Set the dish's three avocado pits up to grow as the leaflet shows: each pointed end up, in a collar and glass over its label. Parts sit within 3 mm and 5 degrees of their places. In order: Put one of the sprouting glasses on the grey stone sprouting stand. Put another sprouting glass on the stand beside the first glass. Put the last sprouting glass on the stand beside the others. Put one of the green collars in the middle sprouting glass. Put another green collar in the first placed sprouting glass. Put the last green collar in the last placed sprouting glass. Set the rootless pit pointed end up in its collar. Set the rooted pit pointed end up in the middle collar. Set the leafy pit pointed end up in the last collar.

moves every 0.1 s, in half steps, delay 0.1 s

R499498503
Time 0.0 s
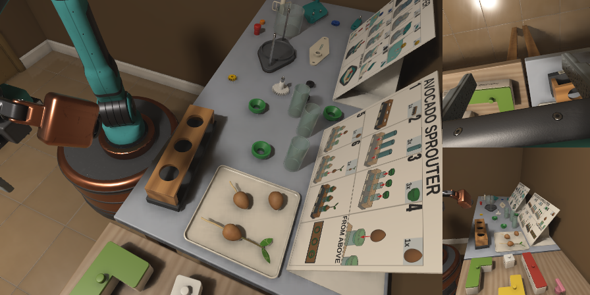C554 R415604317500600500535500594110

E492509
E473533
E446568
E419602
E398627
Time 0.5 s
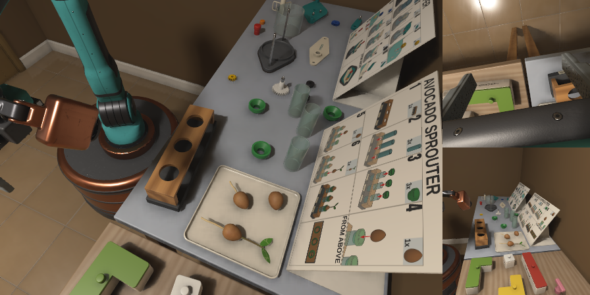C554 R415604317500600500535500594110

E390637
E395631
E413609
E441573
hold
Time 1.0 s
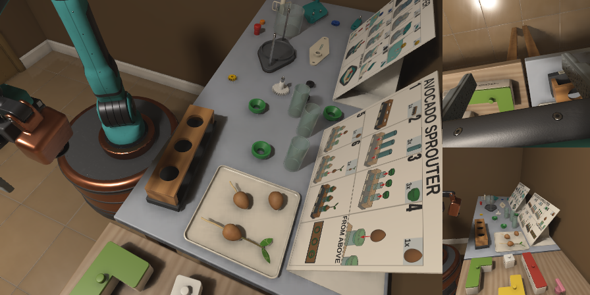C554 R415604317500600500535500594110

hold
hold
hold
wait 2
R523500517500500500460
R552502532
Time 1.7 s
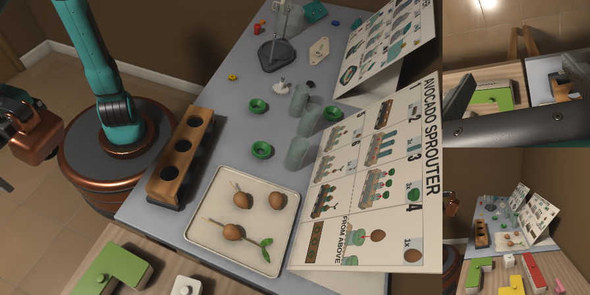C554 R415604317500600500535500594110

R593506553
R620510570
R639512580
R647514584
R649514585
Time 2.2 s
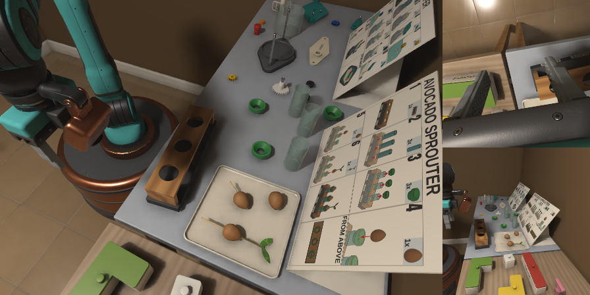C554 R433605327499600500535500594070

R650514587
R650514587
R650514587
R650514587
R652514586
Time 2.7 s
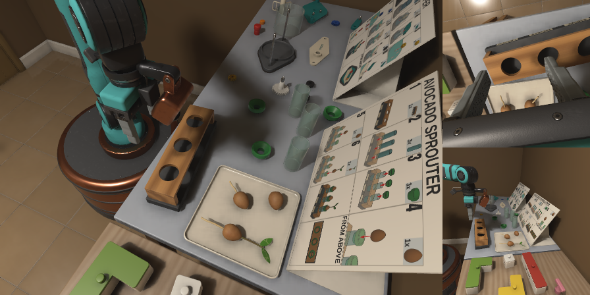C554 R463609343499600500535501594070

R652514586
R652514586
R651516584
R651514584
R651514584
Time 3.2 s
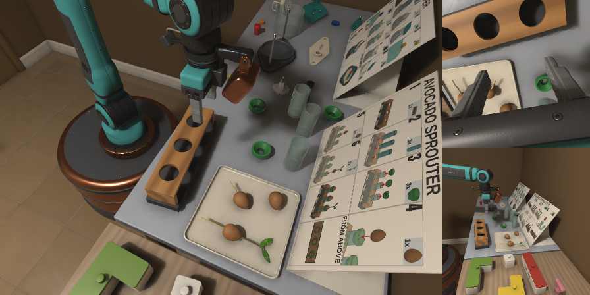C554 R494612360499600500535501594070

R652516586
R650516587
R650516587
R651518584
R651520582
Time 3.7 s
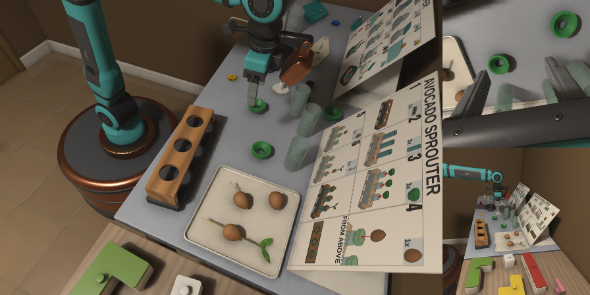C554 R524615377499600500535501594070

R646526582
R636530577
R612530565
R584526547
R549516529
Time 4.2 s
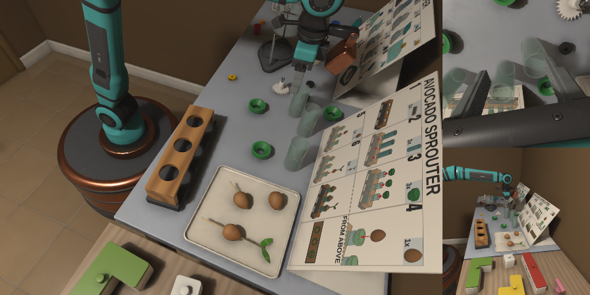C554 R553621392499600500535500594070

R524506512
hold
hold
hold
hold
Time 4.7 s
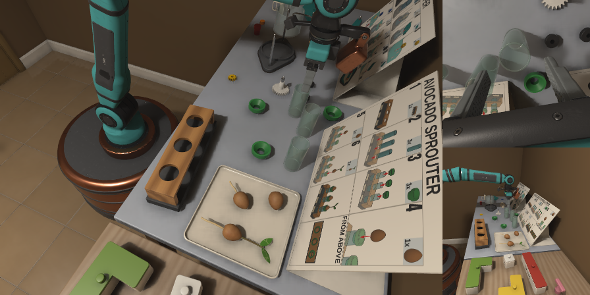C554 R559623396500600500535500594070

hold
hold
R496496501
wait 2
R492518501
R487542500
R485562501
R490568502497500499500
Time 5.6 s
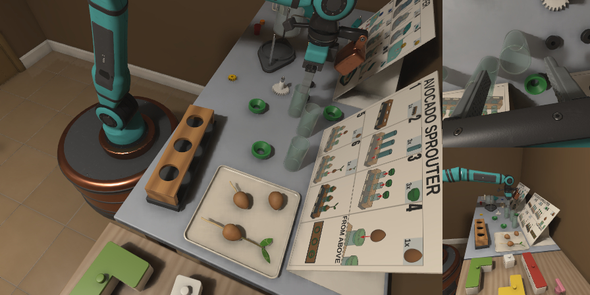C554 R558625396500600500535500594070

R494558502
R498542501
R498522501500500500500
hold
hold
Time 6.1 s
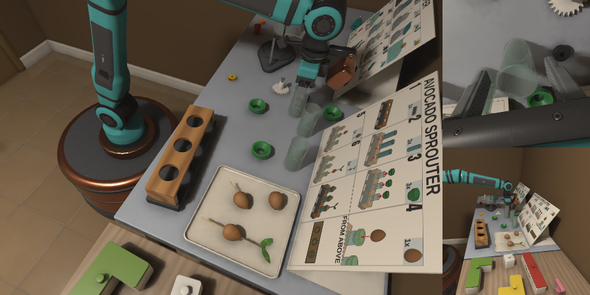C554 R557637396500600499535501594070

R498498501500500500460
R498498501500500500460
R498498501500500500460
R498498501500500500460
R498494501500500500490
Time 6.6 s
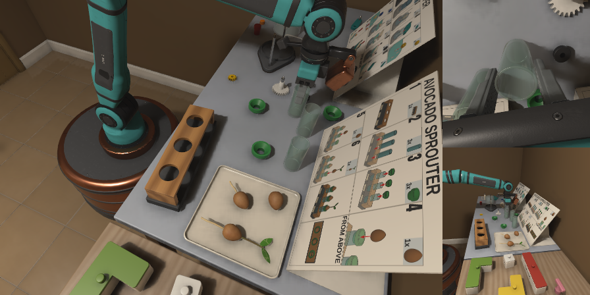C554 R557637396500600500535500594044

R498474501500500500490
R498452501500500500490
R498434501
R498432501
R498452501
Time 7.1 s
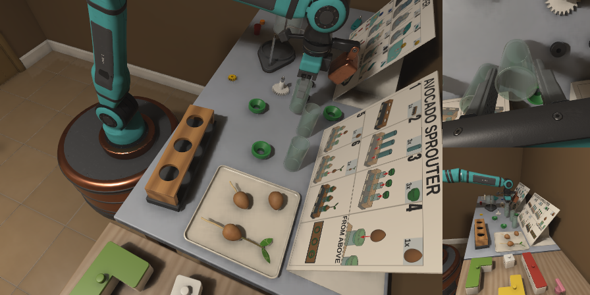C554 R557630396500600500535500594044

R498472501
hold
hold
hold
R478480493
R453464488
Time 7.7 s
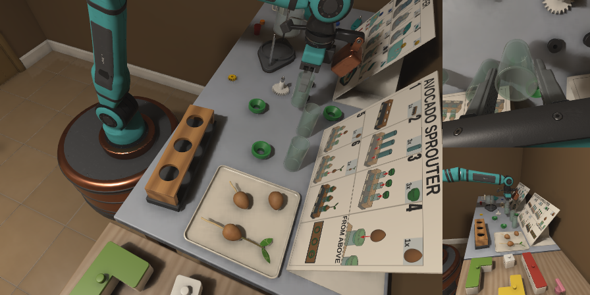C554 R557626396500600500535500594044

R412442475
R379434468
R355436461
R345446458
R338458456
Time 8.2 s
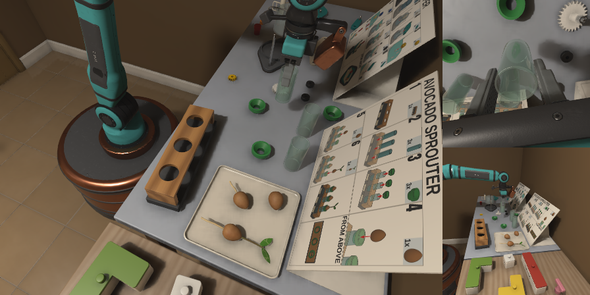C554 R541616391500600500535500594044

R336468455
R333474454
R333480454
R333488454
R336498455
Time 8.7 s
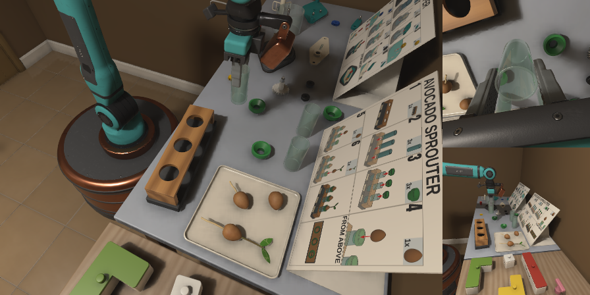C554 R508610382500600500535500594044

R350508460
R374516466
R412524477
R450528487
R476522494
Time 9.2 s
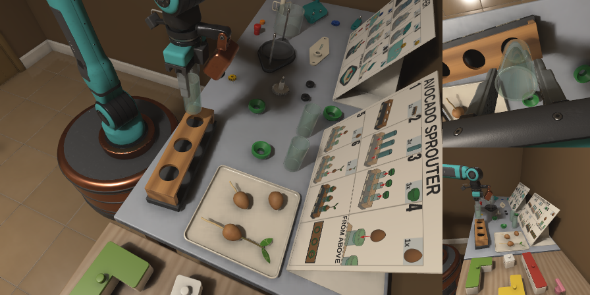C554 R480612374500600500535500594044

R491512499
hold
hold
hold
R518502496
R533508490501500502500
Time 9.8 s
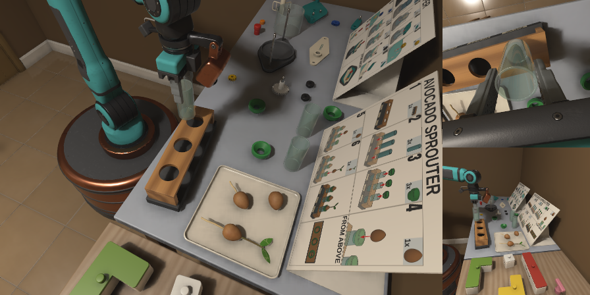C554 R477615374500600500535501594044

R534518489
R521528494
R506532500
R501534502
R498548501
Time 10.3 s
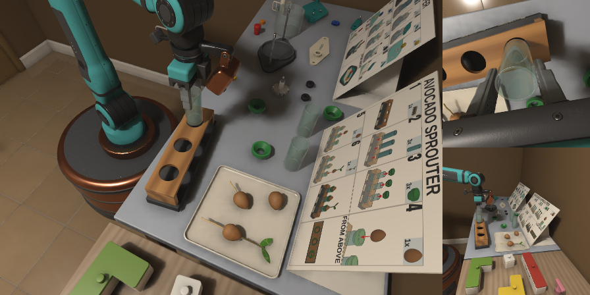C554 R482619372499600500535500594044

R498560501
R498562501
R499548503
R499528503
hold
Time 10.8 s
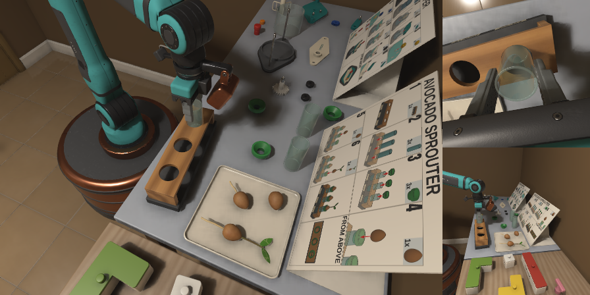C554 R482630372499600500535500594044

hold
hold
R498502501502500499515
hold
hold
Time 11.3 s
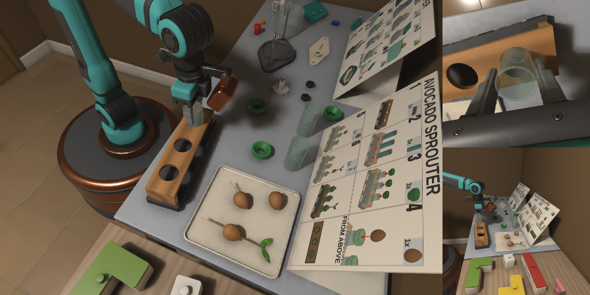C554 R482631372499600500535501594044

R498498501500500500500
R499492503
R499470503
R501446502
R514426503
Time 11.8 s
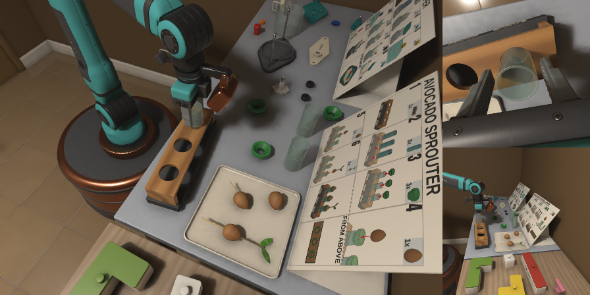C554 R482631372499600500535500594059

R537420503500496500500
R579426505500486500500
R618438507500472500510
R652462510500460500500
R669484513500450500500
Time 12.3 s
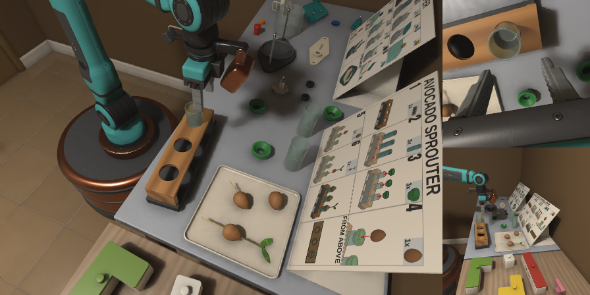C554 R492617372499600500530500596069

R676506513502444500500
R675520513502442498500
R676530512502442498500
R674534513500444498500
R672534513500448498500
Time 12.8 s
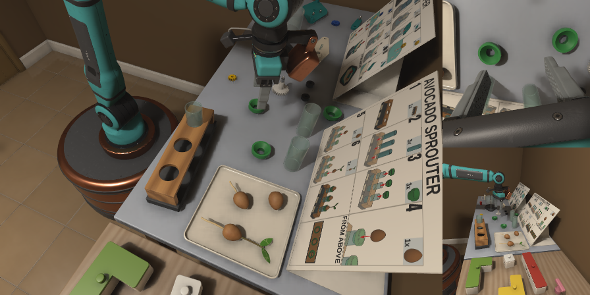C554 R527617374499600500493500600069

R662534513500456498500
R637528511500470498500
R606522508
R563512507
R530504505501498498500
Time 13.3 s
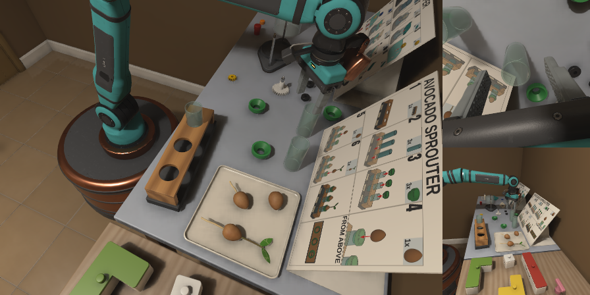C554 R558623376499600500466500594069

R508500503
hold
hold
R500520500
R497540501
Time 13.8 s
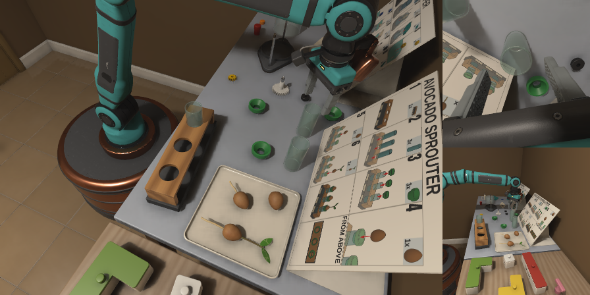C554 R562624377500600500465500594069

R497558501
R496562500
R496552500499498497500
R497538501
R497520501
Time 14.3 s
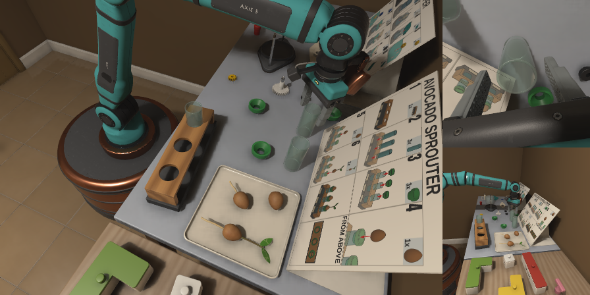C554 R561635376500600500465500593069

R499508502500500500500
hold
R497498501500500500460
R497498501500500500460
R497496501500500500460
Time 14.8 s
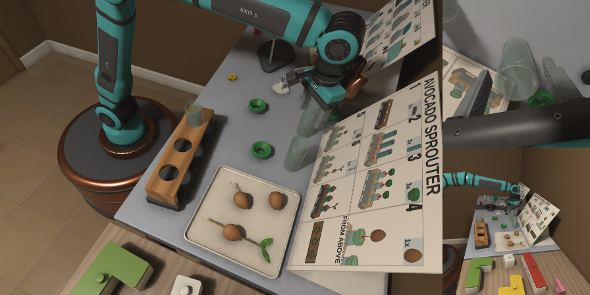C554 R561637377500600500464500593054

R498498499500500500460
R500494500500500500490
R500474500500500500490
R499450502500500500490
R497434501
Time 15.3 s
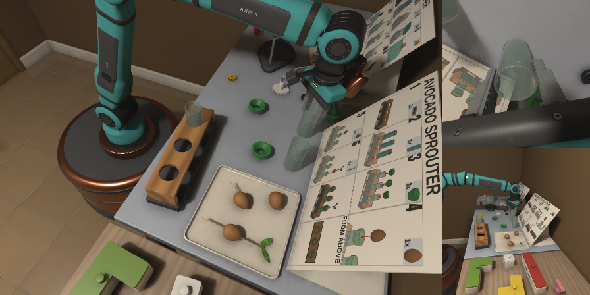C554 R561636376500600500464500593044

R497432503
R497452501
hold
hold
hold
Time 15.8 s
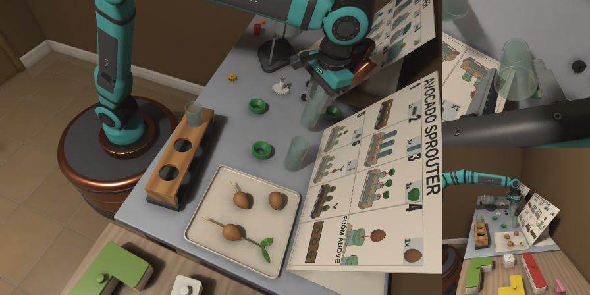C554 R561626376500600500464500593044

hold
R476478495
R449460487
R405440474
R372434466
R348440456
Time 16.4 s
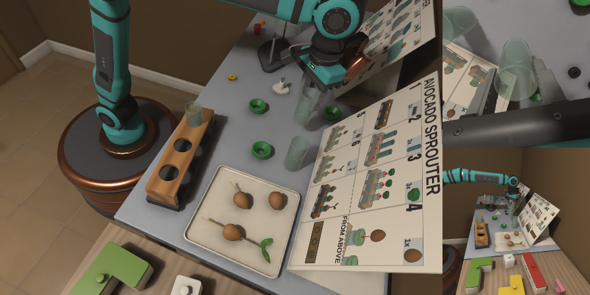C554 R553621374500600500464500593044

R336452454
R329466453
R327474453
R326480452
R326486452
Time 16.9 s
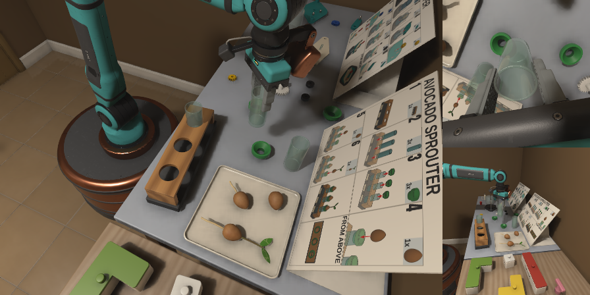C554 R520613364501600500464500593044

R326494452
R327500453
R341510456
R364518463
R405526474
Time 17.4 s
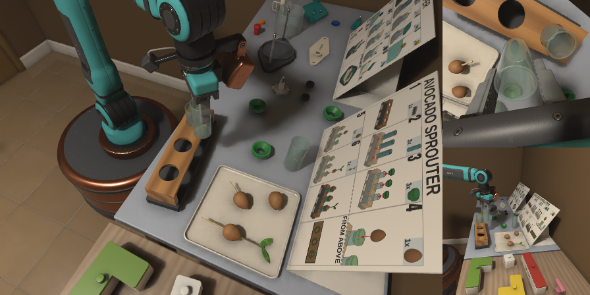C554 R486613355501600500464500593044

R443530487
R474524494
hold
hold
hold
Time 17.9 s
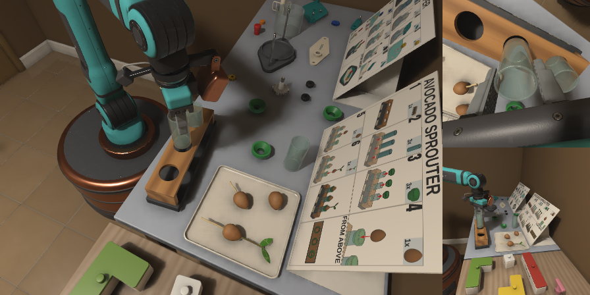C554 R476618352500600500464500593044

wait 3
R499496504
hold
hold
R500504504498500499500
R500514504
R501524503
R499532502
R500548500
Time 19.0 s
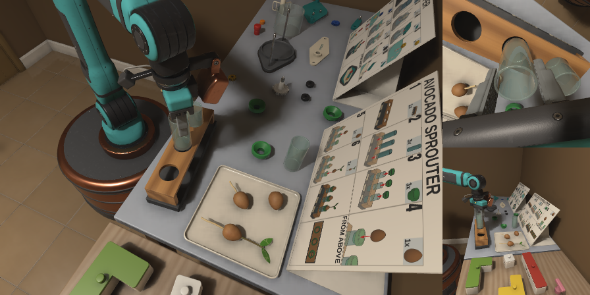C554 R476620352500600499464501593044

R499560502
R499558502
R499546504
hold
R497510503
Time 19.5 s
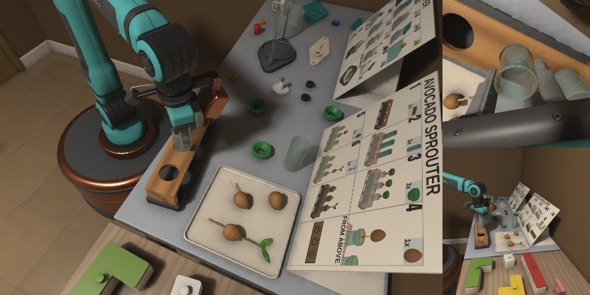C554 R476631352500600499464501593044

R499500502
hold
hold
R499498502500500500516
hold
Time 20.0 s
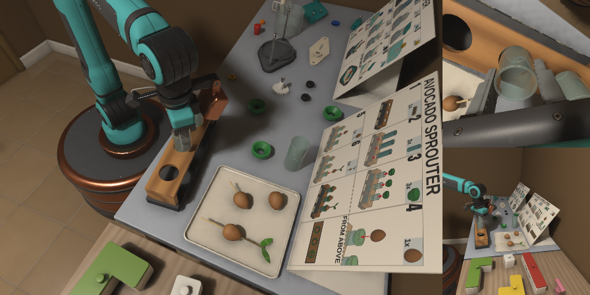C554 R476632352500600499464501593044

hold
hold
R499486502
R499462502
R506440502
R516424502
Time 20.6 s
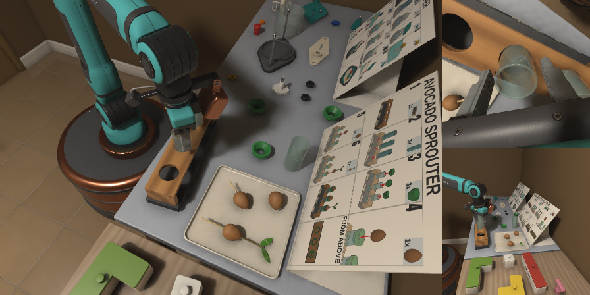C554 R477630352500600499464501593060

R545424500
R582430497
R618446494500500500510
R644466493
R657490492
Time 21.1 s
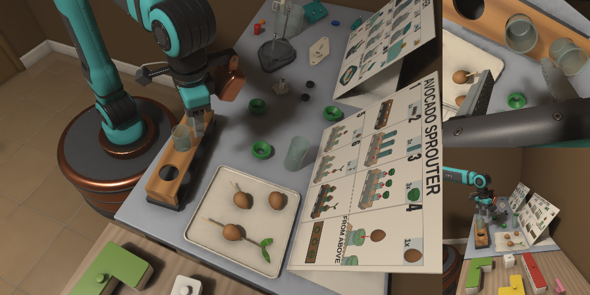C554 R487616352500600499464501593070

R663508494
R665522495
R663530494
R661534493
R657534494
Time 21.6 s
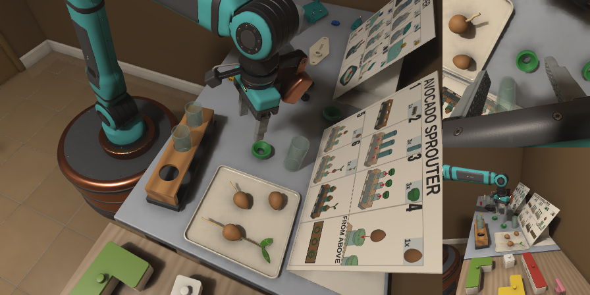C554 R520617350500600499464500593070

R640530494
R611524495
R574516498
R539508500
hold
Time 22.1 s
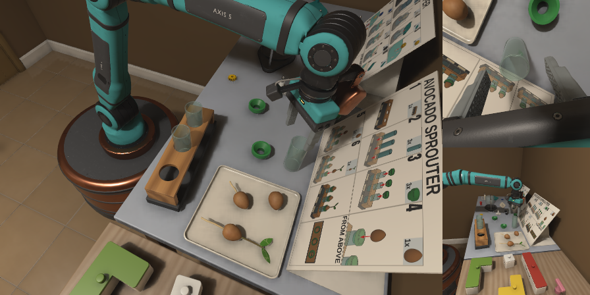C554 R546623348500600500464500593070

hold
hold
R499518502
R499540502
R497558501
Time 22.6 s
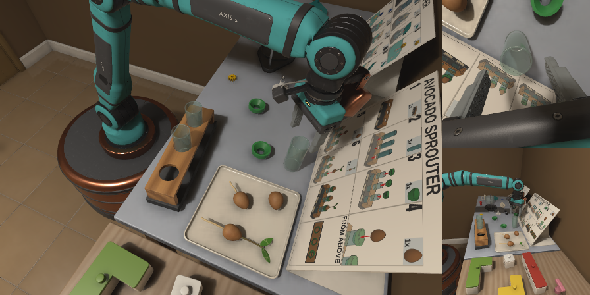C554 R548625348500600499464501593070

R497562501
R497552503
R497538503
R499522504
hold
